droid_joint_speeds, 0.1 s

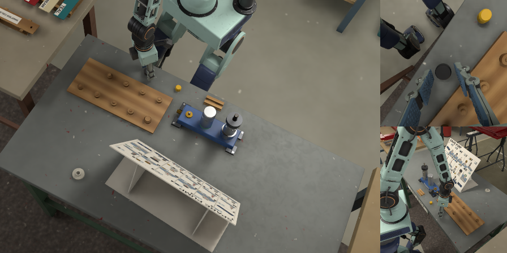R joints 5 24 5 141 1 21 24, 302 13 35, -10 4 -99, 42 91 0, 46. Torso joints 354. Base. Camera 978 559 1495, -38 -18 -91, -64 75 12

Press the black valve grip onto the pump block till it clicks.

[0.00, 0.00, 0.00, 0.00, 0.00, 0.00, 0.00, 0.84, 0.000, 0.000, 0.000, 0.00]
